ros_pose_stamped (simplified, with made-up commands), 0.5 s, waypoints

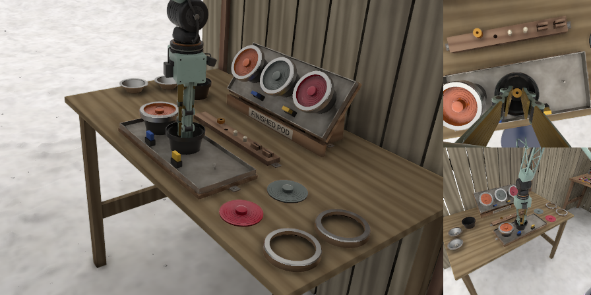R 785 -79 73, -1 0 -100, -31 -95 0, 25. Base. Camera 106 -1147 679, 54 70 -46, 81 -59 5
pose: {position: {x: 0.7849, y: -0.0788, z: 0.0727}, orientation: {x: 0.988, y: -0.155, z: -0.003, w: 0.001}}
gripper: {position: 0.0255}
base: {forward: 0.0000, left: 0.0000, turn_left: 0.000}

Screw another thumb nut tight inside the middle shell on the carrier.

pose: {position: {x: 0.7852, y: -0.0788, z: 0.0517}, orientation: {x: 0.988, y: -0.155, z: 0.000, w: 0.001}}
gripper: {position: 0.0178}
base: {forward: -0.0001, left: 0.0000, turn_left: 0.000}
